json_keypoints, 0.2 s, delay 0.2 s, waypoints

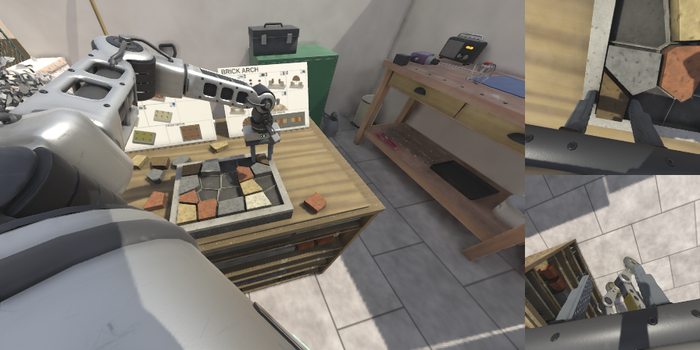R 345 -383 208, 0 0 -100, -72 -70 1, 58. L 480 337 80, 0 0 -100, -76 65 0, 47. Base. Head 37 47. Camera 103 48 496, 54 41 -73, 60 -80 0
{"right": {"points": [345.3, -382.7, 328.0, 372.8, -355.9, 207.7, 316.8, -410.5, 208.2]}, "left": {"points": [480.5, 336.5, 200.1, 454.8, 358.4, 80.2, 506.1, 314.7, 80.1]}, "base": [0.0, 0.0, 0.000], "head": [0.648, 0.821]}

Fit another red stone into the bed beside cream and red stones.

{"left": {"points": [479.9, 324.6, 228.3, 454.1, 346.9, 108.4, 504.9, 302.5, 108.2]}, "base": [0.0, 0.0, -0.001], "head": [0.640, 0.821]}
